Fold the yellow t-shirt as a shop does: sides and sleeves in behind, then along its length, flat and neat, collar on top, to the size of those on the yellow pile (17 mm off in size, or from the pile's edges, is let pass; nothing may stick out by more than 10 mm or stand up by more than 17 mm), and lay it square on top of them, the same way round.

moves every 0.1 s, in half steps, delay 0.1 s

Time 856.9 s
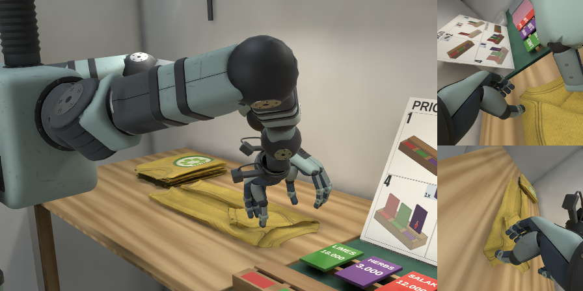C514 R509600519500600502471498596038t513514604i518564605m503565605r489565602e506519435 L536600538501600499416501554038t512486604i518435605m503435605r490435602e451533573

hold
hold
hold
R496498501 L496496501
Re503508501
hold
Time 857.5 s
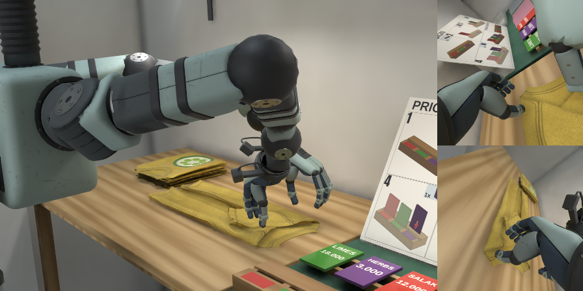C514 R509600519500600502471498596038t513514604i518564605m503565605r489565602e506519435 L536600538501600499416502554038t512486604i518435605m503435605r490435602e451533573

L496498501
hold
hold
R496500501 L496502501
R496504501 L494504500
R498510501 L494508500
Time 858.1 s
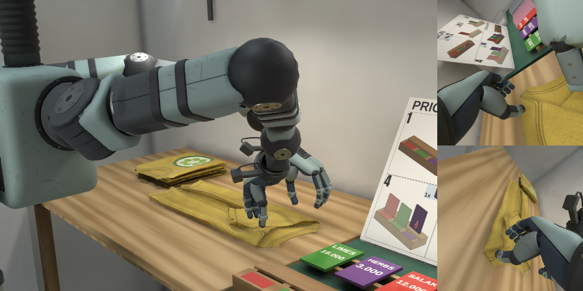C514 R509600519500600502471498596038t513514604i518564605m503565605r489565602e506520435 L536601539501600499416502554038t512486604i518435605m503435605r490435602e451533573

R500514500 L496512499
R500516500502500499500 L495518497
R500518500 L495520497
R500520500 L493520498
R498522501501500502500 L494520500
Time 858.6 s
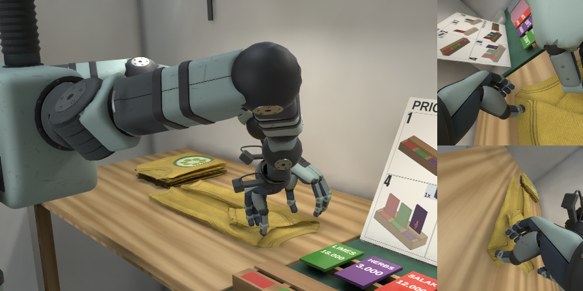C514 R509605519500600502471498596038t513514604i518564605m503565605r489565602e507521436 L536605538501600499416502554038t512486604i518435605m503435605r490435602e452535573

R498520501 L494520500
R500520500 L495520497501500502500
R500518500502500499500 L495516497
R498514501 L496514499
R498510501 L496510501
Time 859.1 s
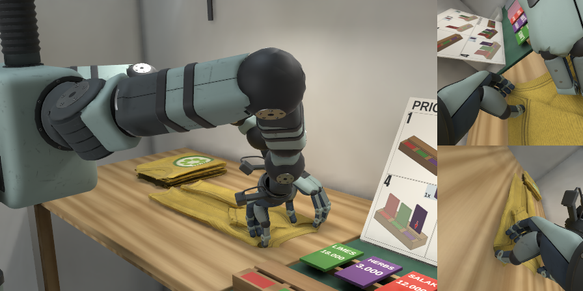C514 R510611519499600503471496596038t513514604i518565605m503565605r489565602e509523438 L535611538500600499416501554038t512486604i518435605m503435605r490435602e452538572

R498506501 L496506499
L496506499
R499506498
Rm500501501
Ri500502500
Rt500502500i500499500m500499501r500498500 Lt501499500i500502500m500501500r500502500
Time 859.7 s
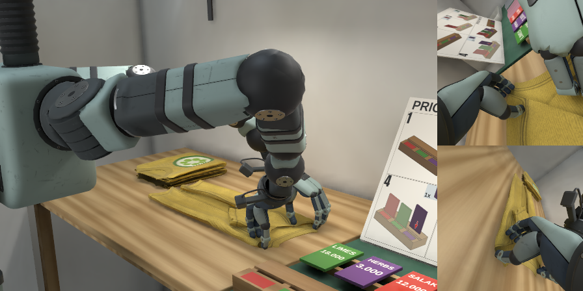C514 R510611520499600504471495596037t513514604i518564605m503564605r489565602e509524438 L535611538500600500416500554038t512486604i518435605m503435605r490435602e452539571

R498504501t500505500i500495500m500496500r500495500 L494504502t501495500i500505500m500505500r500505500
R497504503
R497504505t500504500m500495500r500495500 L492504503i500505500m500505500r500505500
R497504503t500503500i500495500m500496500r500495500 Li500505500m500505500r500505500
R499504503t500503500i500496500m500496500r500495500 L494504502t500497500i500505500m500505500r500505500
R497504503t500503500i500496500m500496500r500495500 L494504502t500497500i500505500m500505500r500505500
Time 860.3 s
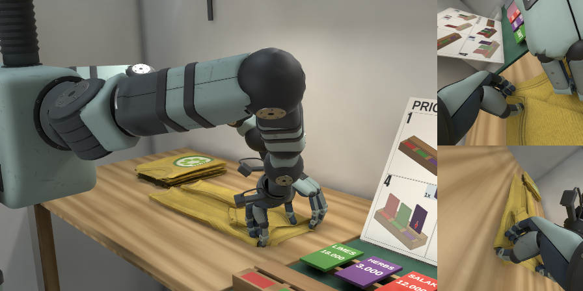C514 R509611521499600504471496595027t513519604i518559605m503559605r489558602e510524440 L534611538500600500416500554028t512482604i518441605m503441605r490442602e452539573

R497504503t500504500i500495500r500495500 L492504503t500497500i500505500m500505500r500505500
R497504503m500496500r500495500 L492504503t500497500i500506500m500505500r500505500
R497504503t500504500i500496500m500496501r500495500 L492504503t501497501i500506500m500505500r500505500
R497504503t500504500i500495500r500495500 Lt501497501i500506500m500505500r500505500
R497504503t500504500m500496500r500495500 L494504502t501496501i500507500m500505500r500505500
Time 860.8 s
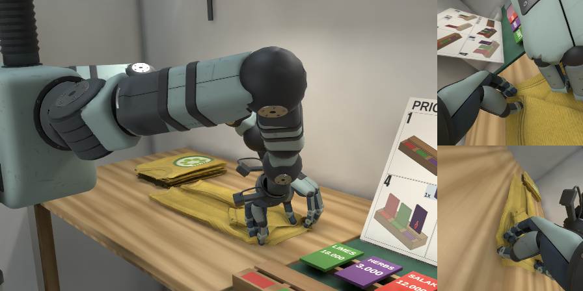C514 R509611522499600504471496596018t513523604i518553605m504553605r489551602e510523441 L533611539500600500416501554017t512478604i518448606m503448605r490449602e451538574

R497506503t500505500i500496500m500495500r500494500 L492504503t501495500i500507500m500505500r500505500
R497506503t500505500i500495500r500494500 L492506503t501494500i500507499m500505500r500506500e500512506
R497506503t500506500i500496500m500496501r500494500 L492506503t501493500i500508498m500506500r500506500
Rt500506499i500496500m500496500r500494500 L494506502500500500500m500506500r500506500
Rt501507499i500495500m500496500 Lt501493500m500506500r500505499
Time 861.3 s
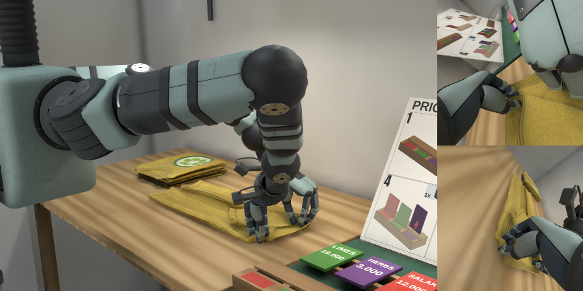C514 R509611524499600504471496596008t512527605i518547605m504547605r489543603e511523443 L532611539501600499416501554005t512474605i518458605m503455606r489457603e451539576

R499506498t501508499i500495500m500495500 Lt501495499i500501500m500502499
Ri500494499 Lt502480493i499509496m501507496
Rt501505500i500494498m500495500 Lt504466484i497517491m501511494r500501500
Rt501502499m500495500 Lt506459476i496522487m502514492
Rt502518494i499490496m500496498 Li495520488
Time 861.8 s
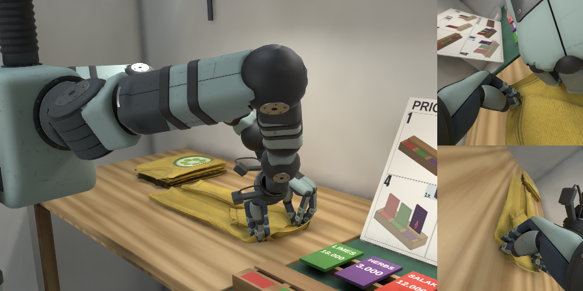C514 R509611524499600504471496596000t512529605i518542606m503542605r489539603e511523443 L532611539501600500416501554000t512471605i520461604m504459606r489461602e451539576

Rt505532485i497483492m501492495 Li496521487
Rt507541476i496478488m501490493 Li496522487
Ri496478487m501489493
hold
Rt507540476 Li496523486
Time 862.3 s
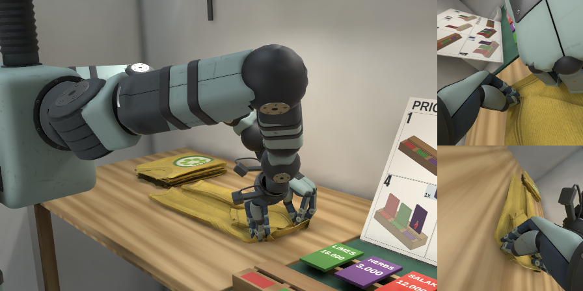C514 R509611524499600504471496596000t511531605i518540605m504541605r489539603e511523443 L532611539501600500416501554000t511468604i518460605m502459606r489462602e451539576

hold
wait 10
R499504498 L499502503499500498500
R499500498 L499498503499500496500
R499496498 L498496501497500497500
R499494496497498499500 L498492501496500495500
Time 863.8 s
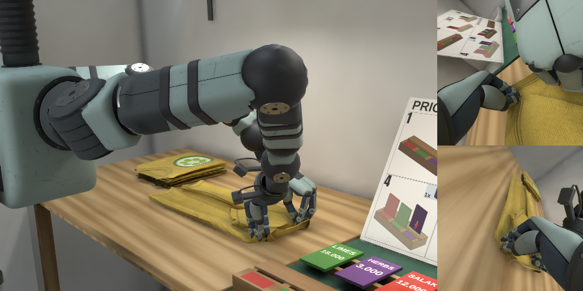C514 R509611524499600504471496596000t511533605i518541605m502541605r489539603e511523443 L532611539502600499416502554000t511467604i518460605m502459606r489462602e451539577

R498492494 L497488499496502495500
R499488496 L499486496496502493500
R501486496 L499488496496502493500
R501488496498498501500 L499488496496500493500
R500488494 L500488494495500491500
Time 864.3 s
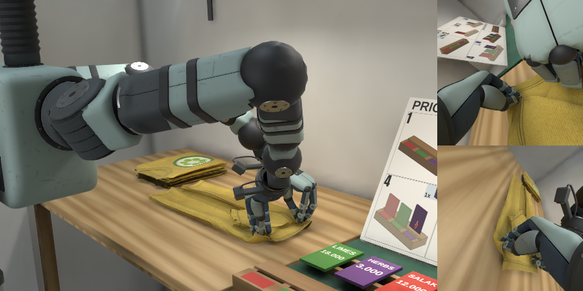C514 R509609523499600503470497595000t511533605i518541605m502541605r489539603e510522441 L533609538507600495417508555000t511467604i518460605m502459606r489462602e449538581

R502488493499498498500 L502488493495502491500
R505488490499498498500 L503488490496504493500
R504488488 L505488490496502493500
R506488487498498501500 L506490487495502491500
R508490487497498499500 L506490487495502491500
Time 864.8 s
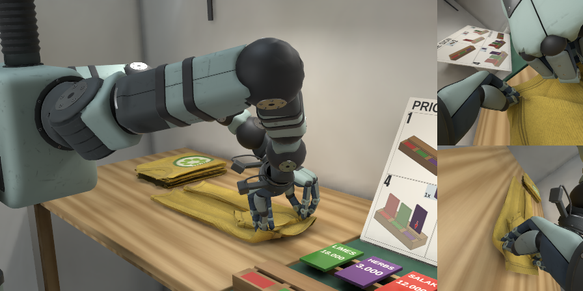C514 R511606520499600502468498595000t511534605i518541605m502541605r489539603e509520439 L535606536514599491419516556000t511467604i518460605m502459606r489462602e449539583

R508492487497498499500 L507492489494502494500
R508492487 L507492489496502493500
R506492487500498500500 L506492487496502493500
R504492488 L502494489496502495500
R502496493 L500496494
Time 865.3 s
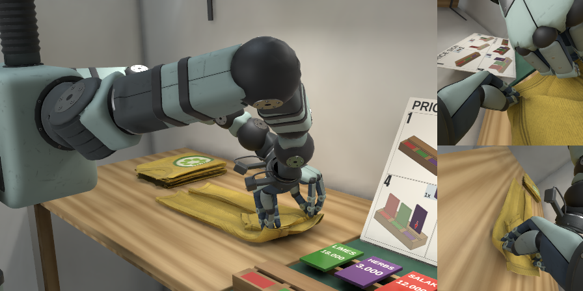C514 R514604516500600500466499594000t511534605i518541605m502541605r489539603e507520436 L538604532520597486421524556000t511467604i518460605m502459606r489462602e449540582

hold
hold
hold
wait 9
R496498501 L496498501
R493494504499498498500 L494494506
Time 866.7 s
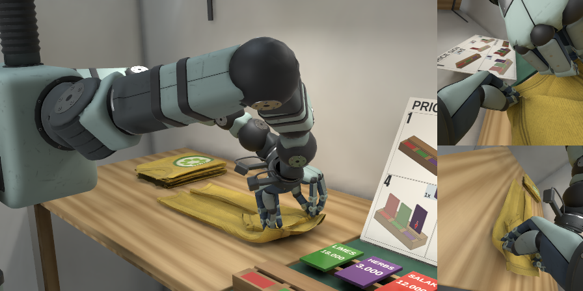C514 R514603516500600500466499594000t511534605i518541605m502541605r489539603e507520436 L538603532521597485422526557000t511467604i518459605m502459606r489462602e449541582

R491488510 L489488512500502500500
R488486515497498499500 L486484515
R487484517 L484484516500502500500
R485482518498498501500 L485482518500504500500
R485480518497496499500 L486480520
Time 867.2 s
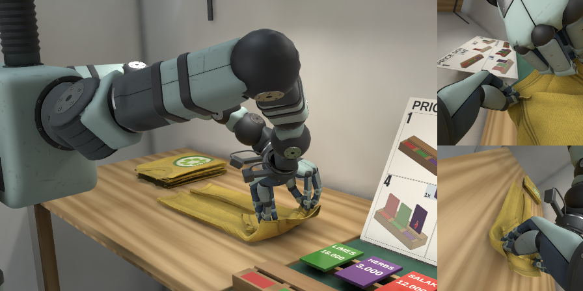C514 R512600519500600499464501593000t511534604i518541605m502541605r489539603e507517438 L536600535520597485422525558000t511466604i518459605m502459606r489462602e447538586

R484480520497496499500 L482480521500504500500
R480478523497496499500 L480478523
R479474524497496499500e505488520 L479474524499504498500
R479472526497496499500 L479472526500504500500
R478472529497496499500 L478470529500506500500e481490530
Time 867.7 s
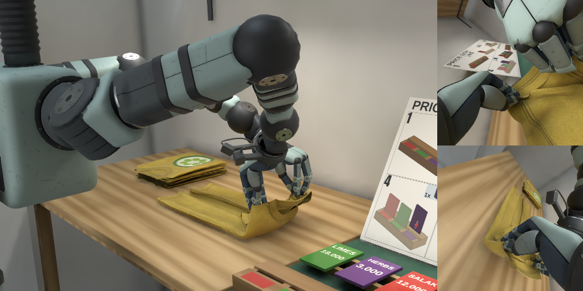C514 R508595525501600497461504592000t511534604i518541605m502541605r489539603e508513443 L531595541520597484425526560000t511466604i518459605m502459606r489462602e443534593

R476470529497494499500 L476470529
R475466532497494499500 L475468532497506499500
R475466532497494499500 L475466534497506499500
R475466532497494497500 L475466532499506498500
R475468532495494497500 L475468532500506500500
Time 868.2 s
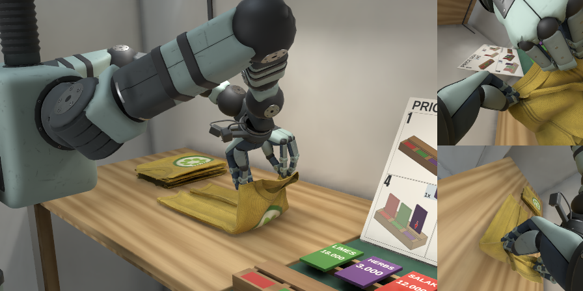C514 R502586533503600494456507590000t511534604i518541605m502541605r489539603e508506451 L526586550520596482428527564000t511466604i518460605m502459606r489462602e437529601

R476470529496494499500 L477470531500506500500
R478472529497496499500 L478472529497506499500
R479472526497496497500 L479472526497506499500
R479474526497494497500 L479474526499506498500
R479476524497494499500 L479476526499506498500
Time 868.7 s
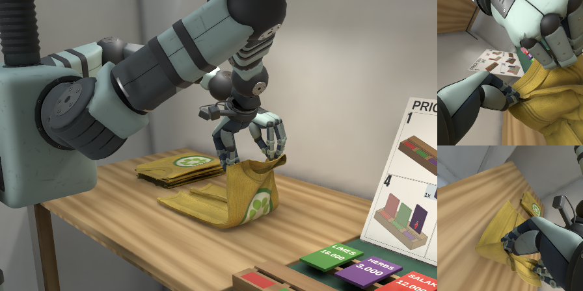C514 R497579541506599490452511587000t511534604i518541605m502541605r489539603e506499460 L520579557520596480432528568000t511466604i518460605m502459606r489462602e431525608

R480480523497494499500 L480478523500506500500
R482482523497496497500 L482482523500504500500
R482486521497496497500 L482486521499504498500
R482488521497496499500 L482488521499504498500
R484488520497496499500 L484488520500504500500
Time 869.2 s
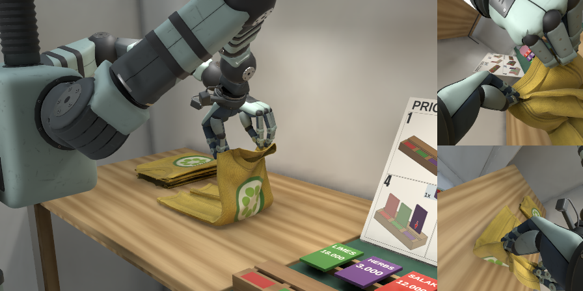C514 R492574547508599488448515584000t511534604i518541605m502541605r489539603e504495468 L516574564520596478435530570000t511466604i518460605m502459606r489462602e425522612

R487490517497496499500 L485490518498504501500
R486492515 L486492515
R486494513500498500500 L488492515499504498500
R487494513499498498500 L487494513
R489496512499498498500 L489496512
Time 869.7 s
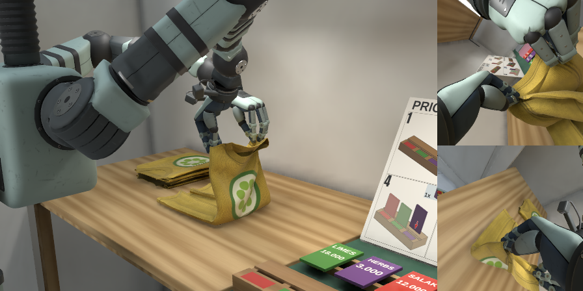C514 R489572552509599486446516582000t511534604i518541605m502541605r489539603e502492474 L512572569520595477438531572000t511466604i518460605m502459606r489462602e422521614

R491496510500498500500 L491496510500502500500
hold
L498498501
hold
hold
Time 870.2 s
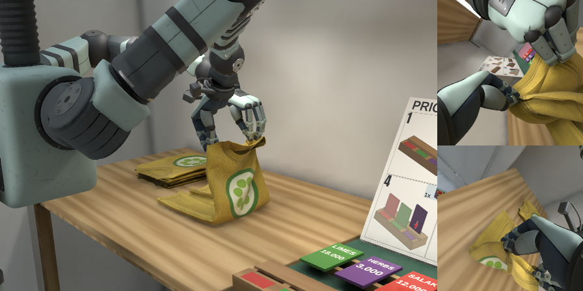C514 R488571553509599486445517582000t511534604i518541605m502541605r489539603e502492476 L511571570520595477439531573000t511466604i518460605m502459606r489462602e420520615

hold
hold
hold
L499498496
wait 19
R495502504497498499500 L495504504
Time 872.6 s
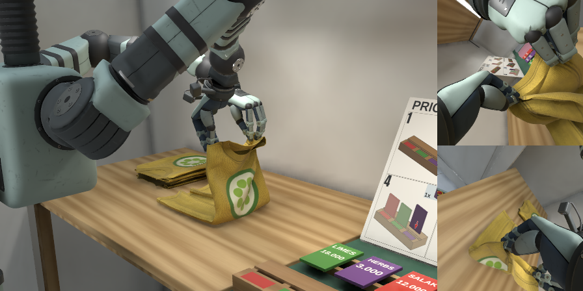C514 R488571553509599486445517582000t511534604i518541605m502541605r489539603e502492476 L511571570520595477439530573000t511466604i518460605m502459606r489462602e420520615

R491508510 L491508510497502499500
R488512515497498499500 L487512513e494518508
R488512515499498498500 L486514515499502498500e492518509
R486514515499496498500 L486514515499504498500
R484516516497496499500 L486514515
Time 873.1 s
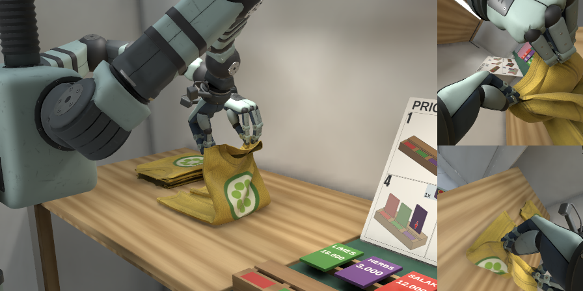C514 R486574557511598485444519580000t511534604i518541605m502541605r489539603e501492481 L509574573520595475440532574000t511466604i518460605m502459606r489462602e418523617

R485518518497496497500 L486516520497502499500
R486518520497496497500 L484520520497504499500
R483520518497496497500 L484520520497504499500
R483520518497498497500 L484520520499504498500
R485520518497498497500e500516536 L483520518499504498500
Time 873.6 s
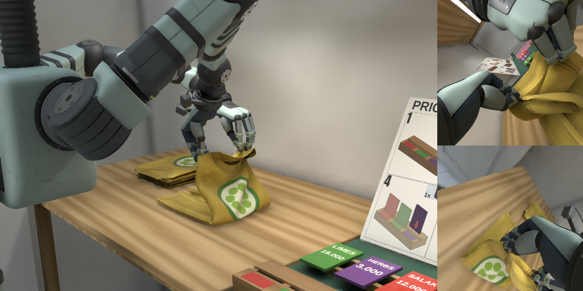C514 R482580562514597482441523577000t511534604i518541605m502541605r489539603e500493490 L505580579520594472443534575000t511466604i518460605m502459606r489462602e415526619

R485520518497496497500e500516536 L483520518497504499500
R485520518497496497500 L485520518497504499500
R485520518497496497500 L486520515
R486518515 L486516515499502498500
R487516513497498499500 L487516513499504498500
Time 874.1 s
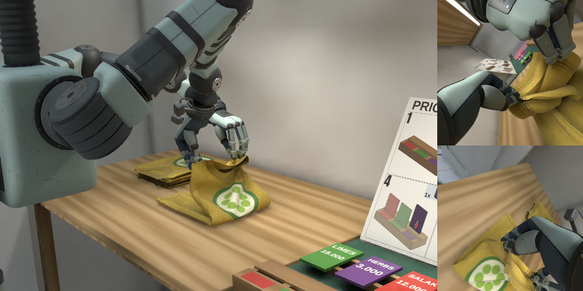C514 R478585567517596479439527575000t511535604i518541605m502542605r489539603e498496500 L501585584521593470446536576000t511466604i518460605m502459606r489462602e412529622

R489514510497498497500 L489514512
R492512509 L491512510498502501500
R495506504499498498500
hold
hold
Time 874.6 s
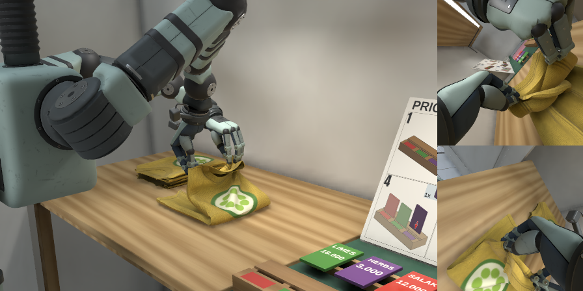C514 R476589570519596477438530573000t511535604i518541605m502542605r489539603e496498505 L499589587521593469448537577000t511466604i518460605m502459606r489462602e411531622

hold
hold
hold
R501498496 L501498497
hold
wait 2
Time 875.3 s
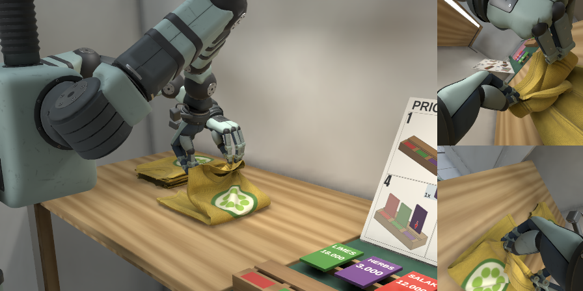C514 R476588570519596478438529573000t511535604i518541605m502542605r489539603e496498505 L500588586521593469448537577000t511466604i518460605m502459606r489462602e411531622

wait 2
R496504501500498500500 L496504501499502498500
R491508505497498499500 L492508507
R488512508497496497500 L492512513499504498500
R487512511497496497500 L491512516497504497500
R487514513497496497500 L490514514497504497500
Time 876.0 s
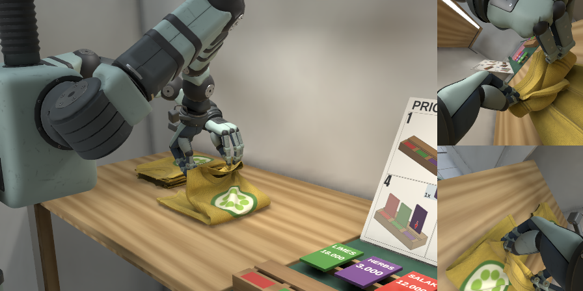C514 R475590571520595477437531572000t511535604i518541605m502542605r489539603e495499508 L499590588521592468450538577000t511466604i518460605m502459606r489462602e411532623

R486516513497496497500 L488514515497504499500
R483516512497494497500 L489514516497506499500
R485516511497494497500 L489516516497506497500
R486516513497494497500 L488518515497506497500
R486516513497496497500 L489516516497504499500
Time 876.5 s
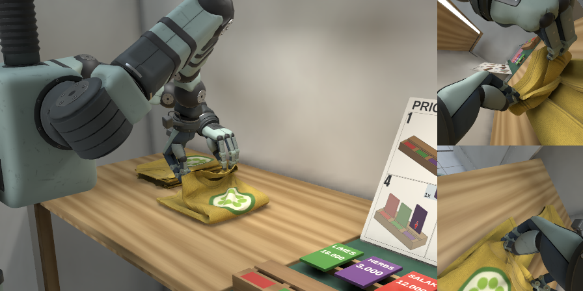C514 R471595575524594474435535567000t511535604i518541605m502542605r489539603e490501515 L496594593522591464454542578000t511466604i518460605m502459606r489462602e410535623

R486516513496496495500 L489516516497504499500
R485516511496494495500 L488514515495506497500
R487514511497494497500 L489514512495506497500
R489514510499496496500 L489514512497504499500
R489512510499496496500 L491512511497504499500
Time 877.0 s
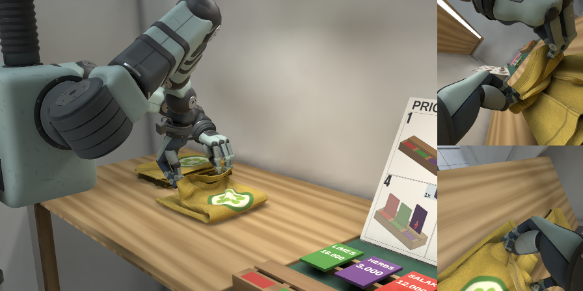C514 R468599579529592472433540563000t511535604i518541605m502542605r489539603e485504523 L493599598521589459459546579000t511466604i518460605m502459606r489462602e411539623

R489512510497496497500 L491512510497504499500
R490512508497496497500 L490512508497504499500
R492510507497498497500 L492508507497504499500
R494506506499498496500 L494506506497502499500
R495504504499498496500 L495506504497502499500
